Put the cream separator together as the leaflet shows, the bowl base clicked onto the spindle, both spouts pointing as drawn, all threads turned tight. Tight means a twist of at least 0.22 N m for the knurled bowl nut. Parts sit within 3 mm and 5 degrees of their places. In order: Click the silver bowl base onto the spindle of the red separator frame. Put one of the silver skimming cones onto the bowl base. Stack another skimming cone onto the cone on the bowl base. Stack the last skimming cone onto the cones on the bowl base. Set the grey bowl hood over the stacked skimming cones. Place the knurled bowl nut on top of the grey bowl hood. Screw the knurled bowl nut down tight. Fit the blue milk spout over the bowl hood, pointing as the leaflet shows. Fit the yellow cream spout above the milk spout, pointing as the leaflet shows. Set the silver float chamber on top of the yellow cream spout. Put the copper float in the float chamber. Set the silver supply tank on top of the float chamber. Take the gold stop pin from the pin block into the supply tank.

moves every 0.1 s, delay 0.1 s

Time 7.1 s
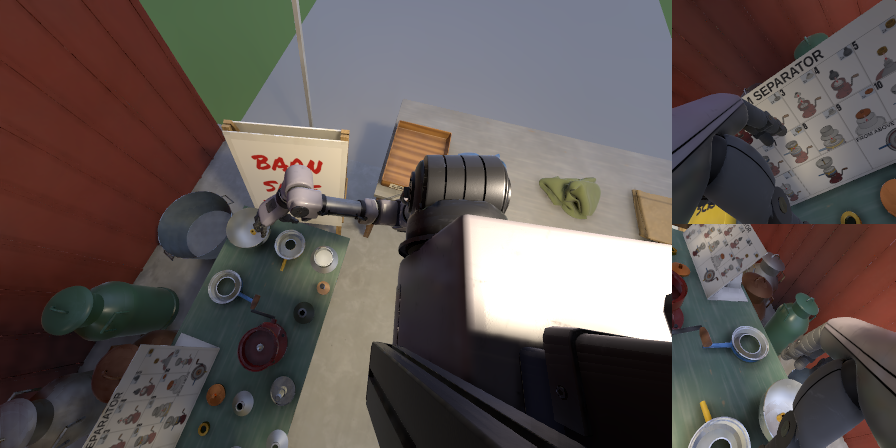C569 R455671314500600500406500465096t515488623i526605624m505606625r484606622l460602603e554643313 L378695149500600500599500483096t515512623i526395624m505394625r489460566l473463560e481635156 E420569

B501497468
B500498476
B500499483
B500499490
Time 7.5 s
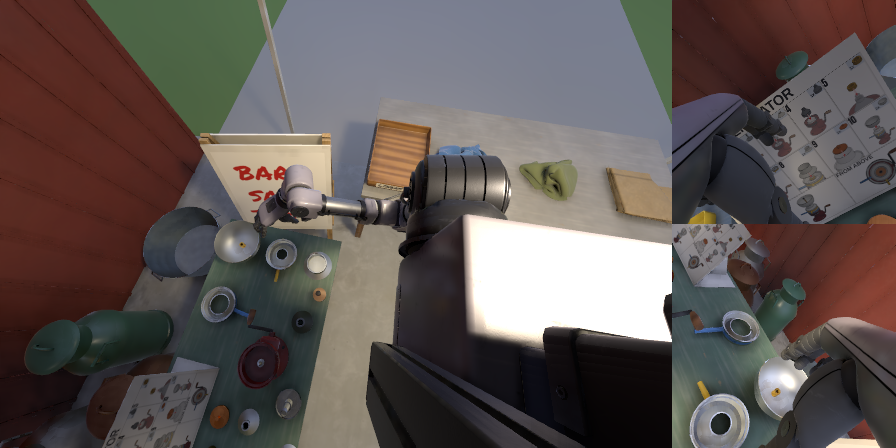C569 R455671314500600500406500465096t515488623i526605624m505606625r484606622l460602603e554643312 L378695149500600500599500483096t515512623i526395624m505394625r489460566l473463560e481635156 E420569

hold
hold
hold
hold
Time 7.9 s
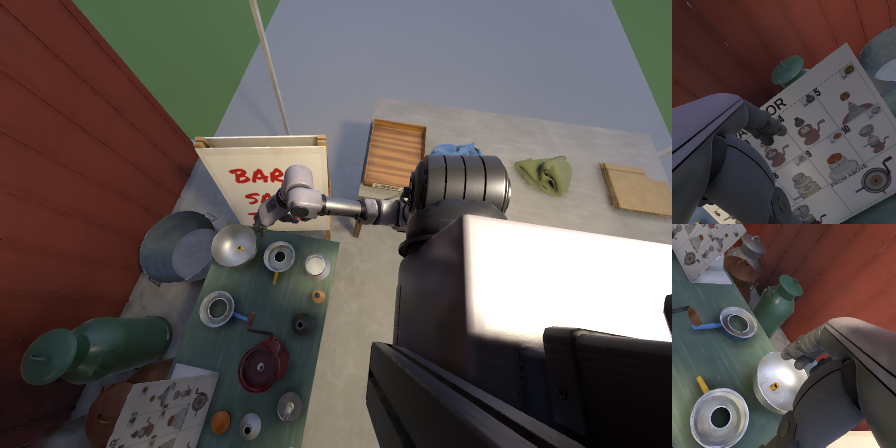C569 R455672314500600500406500465096t515488623i526605624m505606625r484606622l460602603e554643312 L378695149500600500599500483096t515512623i526395624m505394625r489460566l473463560e481635156 E420569

hold
R500501500 L500501500
R500506500e500506500 L500506500e500506500
R500513500e500514500 L500513500e500514500
